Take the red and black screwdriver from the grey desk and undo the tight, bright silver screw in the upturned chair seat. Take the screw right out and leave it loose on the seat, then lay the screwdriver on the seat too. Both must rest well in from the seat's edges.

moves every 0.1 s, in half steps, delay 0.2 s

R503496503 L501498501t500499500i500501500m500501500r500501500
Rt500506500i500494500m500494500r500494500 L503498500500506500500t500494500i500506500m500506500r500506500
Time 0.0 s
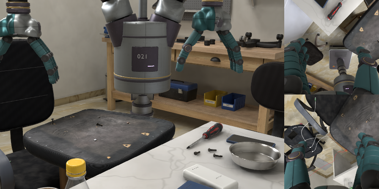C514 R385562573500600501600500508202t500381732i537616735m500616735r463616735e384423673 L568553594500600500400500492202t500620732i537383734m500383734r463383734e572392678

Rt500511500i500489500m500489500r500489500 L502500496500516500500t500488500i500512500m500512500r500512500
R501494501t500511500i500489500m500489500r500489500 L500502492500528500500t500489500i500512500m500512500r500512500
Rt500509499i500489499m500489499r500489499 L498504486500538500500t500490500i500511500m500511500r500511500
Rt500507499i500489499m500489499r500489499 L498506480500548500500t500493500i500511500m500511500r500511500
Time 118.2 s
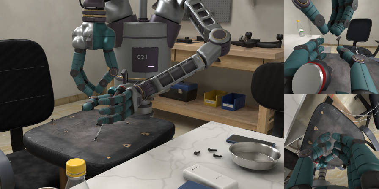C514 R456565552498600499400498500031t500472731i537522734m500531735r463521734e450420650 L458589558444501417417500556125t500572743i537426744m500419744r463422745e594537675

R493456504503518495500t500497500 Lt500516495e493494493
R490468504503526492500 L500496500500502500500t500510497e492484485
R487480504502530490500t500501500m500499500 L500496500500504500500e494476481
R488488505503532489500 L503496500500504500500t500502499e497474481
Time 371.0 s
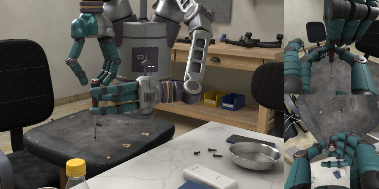C514 R455561559500600500589500546042t500463731i537533735m500534735r463534735e405437654 L460574556400500492492500600025t500526731i537379735m500473733r463393738e564507652

Li500506501r500518503
Li500505501r500518503
Li500506501r500518502
hold
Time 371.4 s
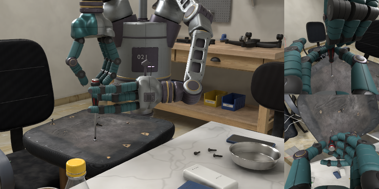C514 R455561559500600500589500546042t500463731i537533735m500534735r463534735e405437654 L460574556400500492492500600025t500526731i537389738m500473733r463414742e564507652

hold
Rt500479501m500510500
hold
Rt500480501m500510500
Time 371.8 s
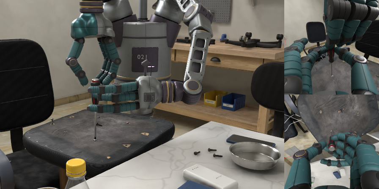C514 R455561559500600500589500546042t500463731i537533735m500534735r463534735e405437654 L460574556400500492492500600025t500526731i537394739m500473733r463429744e564507652

Rt500485500m500506500
Rm500504500
hold
hold
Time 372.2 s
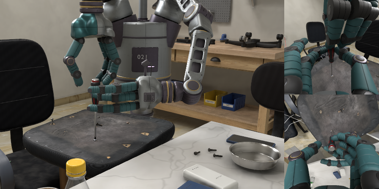C514 R455561559500600500589500546077t500440733i537533735m500545735r463534735e405437654 L460574556400500492492500600025t500526731i537394739m500473733r463429744e564507652

hold
hold
R505496506
R511496509 L501502504
R518496511
